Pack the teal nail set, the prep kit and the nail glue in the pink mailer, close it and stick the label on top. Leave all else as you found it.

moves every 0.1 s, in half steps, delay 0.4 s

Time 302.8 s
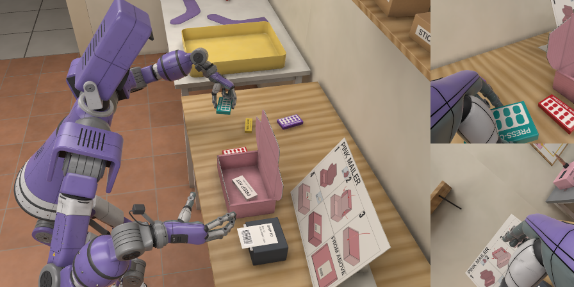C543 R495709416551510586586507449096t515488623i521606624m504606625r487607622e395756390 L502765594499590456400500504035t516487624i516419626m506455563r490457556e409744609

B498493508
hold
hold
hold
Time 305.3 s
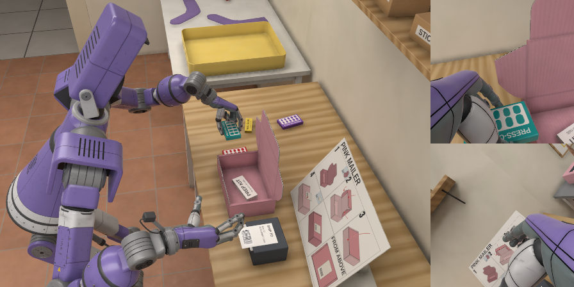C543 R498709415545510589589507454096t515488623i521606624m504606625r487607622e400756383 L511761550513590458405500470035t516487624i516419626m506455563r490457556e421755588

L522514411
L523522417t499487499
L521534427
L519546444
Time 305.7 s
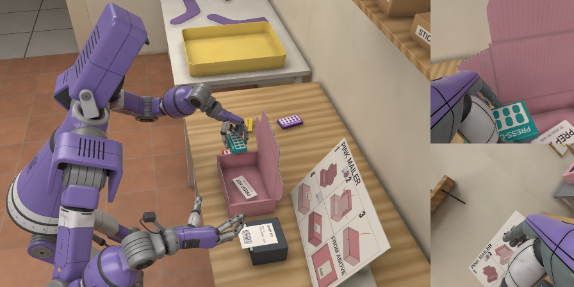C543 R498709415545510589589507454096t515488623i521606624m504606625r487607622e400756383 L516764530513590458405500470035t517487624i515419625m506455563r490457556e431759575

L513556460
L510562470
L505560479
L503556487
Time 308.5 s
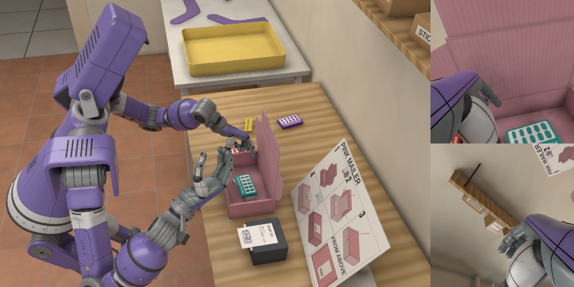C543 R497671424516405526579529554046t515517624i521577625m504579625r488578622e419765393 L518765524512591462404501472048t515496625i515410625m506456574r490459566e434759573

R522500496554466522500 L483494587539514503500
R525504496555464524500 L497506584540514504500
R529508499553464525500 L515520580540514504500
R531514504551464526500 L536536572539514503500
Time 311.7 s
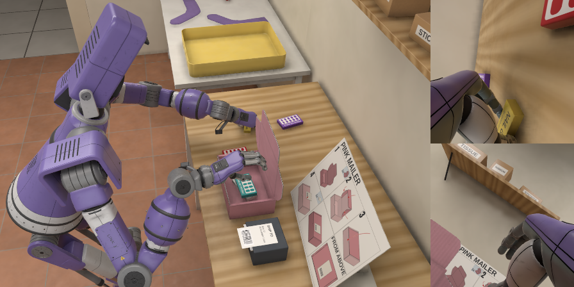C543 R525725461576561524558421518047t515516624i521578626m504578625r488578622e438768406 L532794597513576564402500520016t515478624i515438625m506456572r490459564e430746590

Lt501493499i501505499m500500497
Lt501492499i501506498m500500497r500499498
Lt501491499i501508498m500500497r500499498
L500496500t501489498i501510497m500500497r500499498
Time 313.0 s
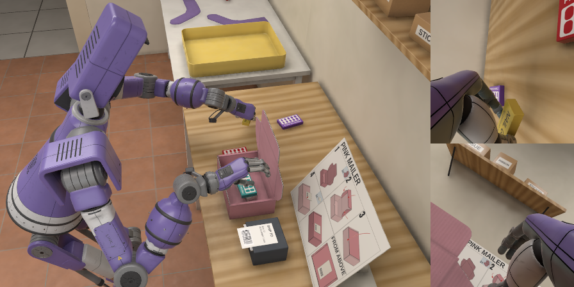C543 R527730462576561524558421518047t515516624i521578626m504578625r488578622e435769407 L529779592528575559410500543016t515477624i516437626m507455564r490458557e424738598

L459468422498554501500t501487497i502513496r500499499
L459466422498554501500
L460466424498554501500
L461466423498554501500
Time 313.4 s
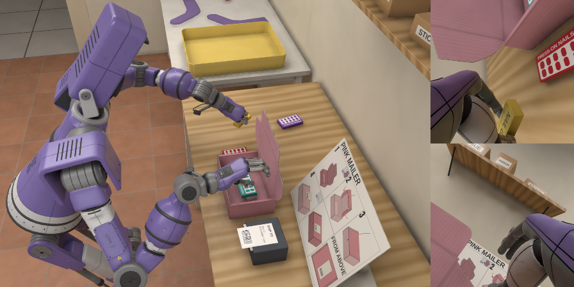C543 R527730462576561524558421518047t515516624i521578626m504578625r488578622e435769407 L521771575549575543434500575016t515477624i515437625m507455563r490458557e416730605

L464470428498550501500
L478482457498532501500
L492494484
Lt501489498i501511497m500499499
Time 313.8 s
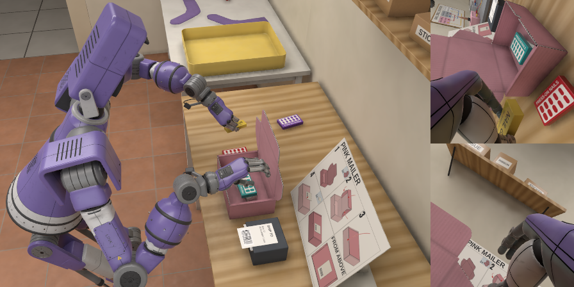C543 R527730462576561524558421518047t515516624i521578626m504578625r488578622e435769407 L513763557562576520470500595015t515477624i515437625m507455563r490457556e414723608

L502500499t501494499i501507499
L503500492t501495499i501505499m500500501r500501501
L512504458m500501502
L524510419i501506498m500501503r500501502
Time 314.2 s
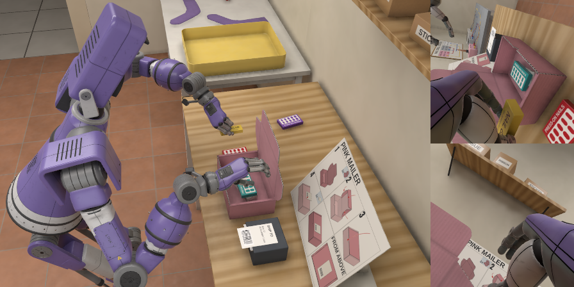C543 R527730462576561524558421518047t515516624i521578626m504578625r488578622e435769407 L510761551564576511483500599016t515477624i515437625m507455563r490457556e414722608

L530512400
L529512402t501493499i501507498
L529514401501502497500t501492499i501508498e570534447
L528516408t500491499i501509498m500500499r500500499
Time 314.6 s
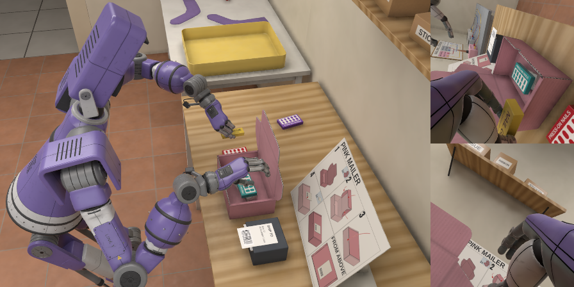C543 R527730462576561524558421518047t515516624i521578626m504578625r488578622e435769407 L514763539564576510484500599016t515478624i515437625m507456565r490458558e421727605

L524528419t500489498i501510497m500499498r500499498
L522540428t501488498i502512497
L516552452t501487497i502513496
L509560469m500500499
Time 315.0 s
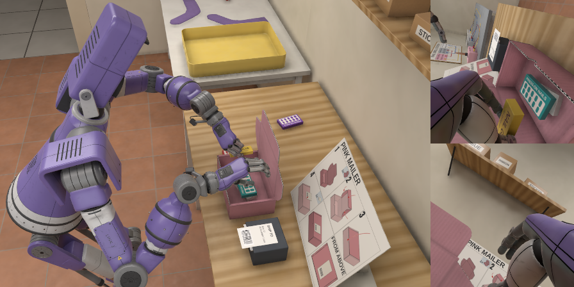C543 R527730462576561524558421518047t515516624i521578626m504578625r488578622e435769407 L519766521565576510484500599016t515477624i515437625m507456565r490458558e436735593

L504558482
L500552491t501489498i502511497
L498540496500500500500t501493499i501507498
L499530498t501495499i501505499m500500501
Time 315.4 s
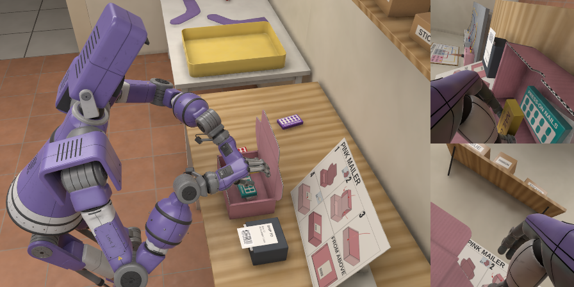C543 R527730462576561524558421518047t515516624i521578626m504578625r488578622e435769407 L523776509565576510484500599016t515477624i515437625m507455563r490457556e442742583

L500514500m500501502r500501501
hold
Lt500494499m499500502r500501502
L500502500
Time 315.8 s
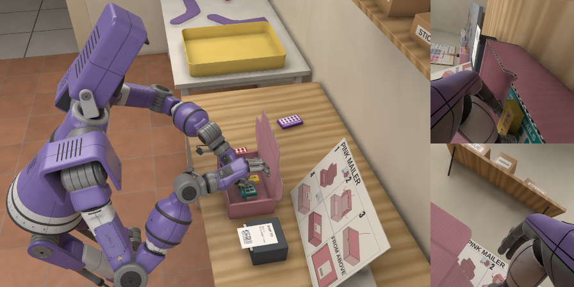C543 R527730462576561524558421518047t515516624i521578626m504578625r488578622e435769407 L523786507565576510484500599016t515478624i515437626m507455563r490457556e441746581

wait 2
L500500500t500497499i500503499
Lt501500500i500501500
Lt500501500i500499500
Lt500501500i500498500
Lt500502500i500497500
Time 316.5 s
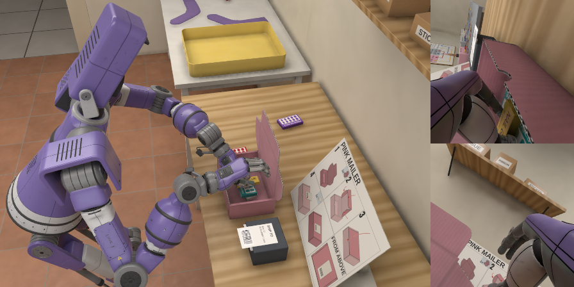C543 R527730462576561524558421518047t515516624i521578626m504578625r488578622e435769407 L523786507565576510484500599017t515478624i515437626m506455565r490458558e441747581

R502500504 L501494502t500503500i500497500
R504498516500502500500 L497474513t500506500i500488500m500501503r500501503
R504496531500504500500 L493450526t500504500i500490500m500501505r500501505
R505494538501504497500 L488434539t500501500i500494500m500499504r500501505
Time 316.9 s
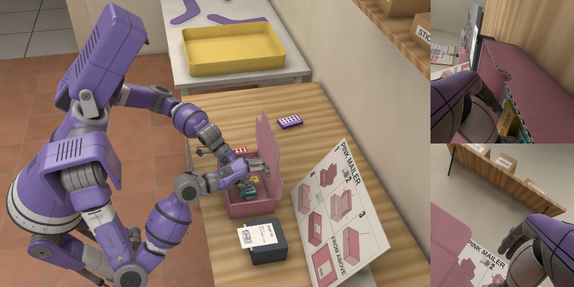C543 R527730462576561524558421518047t515516624i521578626m504578625r488578622e435769407 L523786507565576510484500599019t515480624i515435626m506455566r490458558e441747581

R506494539501504497500 L484426548498500501500t500497500m500500505r500501504
R505494538499504498500 L478434549495496503500
R505496538499504498500 L480442550488490508500m500501503r500500502
R505494538501504497500 L487458545478480513500
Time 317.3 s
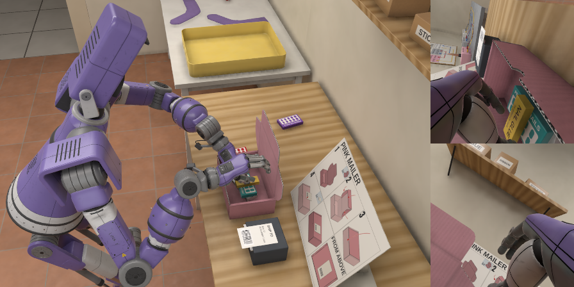C543 R528729468576560522558420517047t515516624i521578626m504578625r488578622e438771414 L522776513565575511484500599029t515484624i516424626m506456570r490459563e439741586

R505496538502504499500 L492474538470472517500
R507496537500504500500e515500539 L493484535463468521500
R507494537499504498500e520494526 L495490534462466521500
R506494539501504497500e521492516 L495492534461466524500
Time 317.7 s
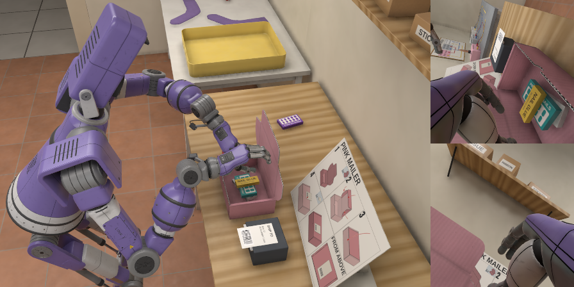C543 R529728476578559520557419515047t515516624i521578626m504578625r488578622e441773425 L517764523560580508476508597026t515481624i516424626m506457574r490460566e433735595

R505496538501504497500e524490513 L494492532461466524500
R505496538501504497500e526488512 L495494534462466521500e470496517
R505494538501504497500e528484511 L495494534462466521500
R505494538500504500500e529482512 L495492534462464521500
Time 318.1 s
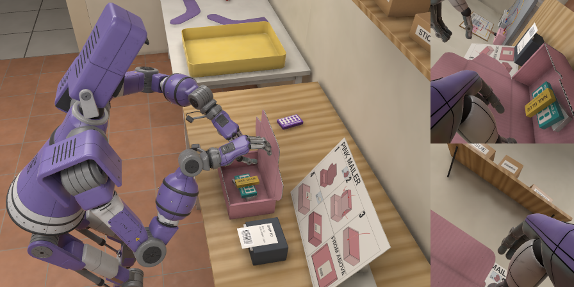C543 R531726486580558517557419512047t515516624i521578626m504578625r488578622e445772431 L515761531543590495446530579026t515481624i516424626m506457574r490460566e427735599

R507496537500504500500e529482512 L494494532462464521500
R509498531501504497500e530482505 L493494535462466521500
R510498529e530480501 L493494535462466521500
R512498523e526482503 L492494533462466523500
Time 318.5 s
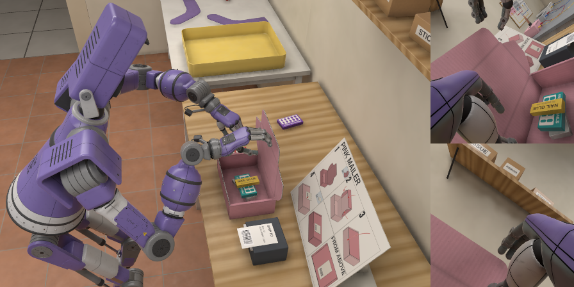C543 R532725493581557515556418511047t515516624i521578626m504578625r488578622e451769434 L514760537533592479425538554026t515481624i516424626m506457574r490460566e420734602

R514498520e521484505 L494494532460466522500
R513500518e520484504 L493494535460464522500
R513500518500500500500e520484504 L492494533462464523500
R515502517e518484504 L491496531462466521500
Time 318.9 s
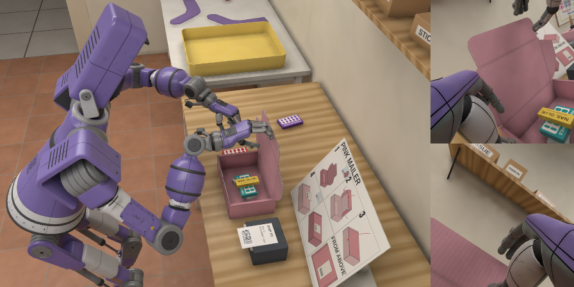C543 R534725500582556514555417509047t515516624i521578626m504578625r488578622e458765435 L511758545524587457407534516026t515481624i516424626m506457574r490460566e413733605

R515500517e518482504 L490496534462466521500
R513498518e518482504 L492496533462466521500
R513500516e516484505 L490496530463468521500
R510500511e511490504 L494498519478480513500
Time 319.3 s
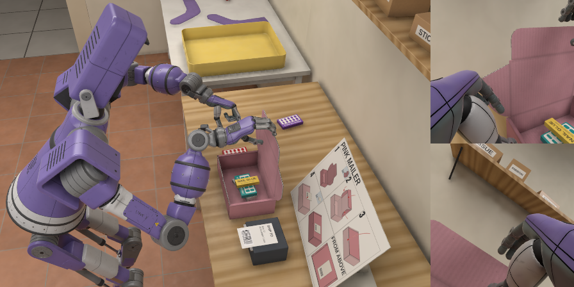C543 R537725503582556513556417509047t515516624i521578626m504578625r488578622e462762436 L510756551524577441403520486026t515481624i516424626m506457574r490460566e406732607

hold
R500500500
L500500500500500500500
L500500500
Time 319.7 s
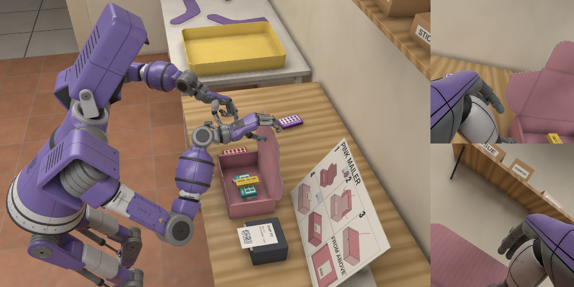C543 R540725506582556513556417509047t515516624i521578626m504578625r488578622e465759437 L508755556529564429407500463026t515481624i516424626m506457574r490460566e401730609

Lt500504501i500496501m500500505r500500501
Lt500513501i501486501m499498519r500502513
Lt500523500i501477499m498478541r499493537
Lt500525498i503480498m498445544r497456552
Lt500518498i504488499m499448528r498439540
Li504492499m500463508r499450515
